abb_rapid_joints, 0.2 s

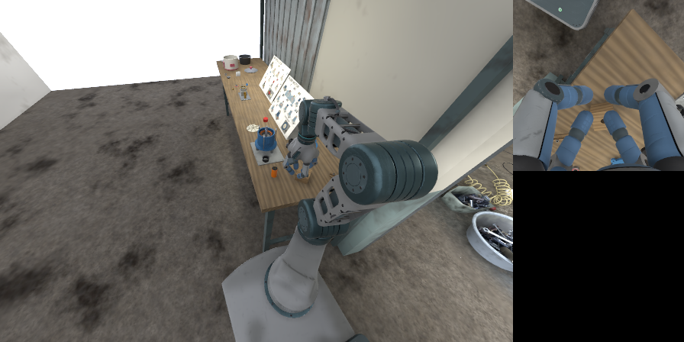R joints 55 -39 -20 128 3 71 -4, 377 -209 219, 2 -2 -100, 97 -25 2, 26, tips 0 -23 158, 23 0 158, 0 23 157, -23 0 157. Torso joints 582. Base. Camera 13 132 733, 62 -27 -74, -39 -92 0
MoveAbsJ [54.9,-38.6,-20.2,127.8,2.9,71.0,-4.3], vmax, fine, tool0;
g_MoveTo 26.4;
Set_thumb [0.0,-22.6,157.5];
Set_index [23.1,0.0,157.7];
Set_middle [0.0,22.8,157.3];
Set_ring [-22.8,0.0,157.0];
Set_torso [582.1];
Set_base [0.0,0.0,0.0];

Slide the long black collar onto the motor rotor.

MoveAbsJ [54.8,-38.7,-20.3,127.9,3.1,71.0,-4.3], vmax, fine, tool0;
g_MoveTo 26.6;
Set_thumb [0.0,-22.6,157.1];
Set_index [22.9,0.0,157.8];
Set_middle [0.0,22.7,157.3];
Set_ring [-22.7,0.0,157.1];
Set_base [-0.3,0.0,-6.1];
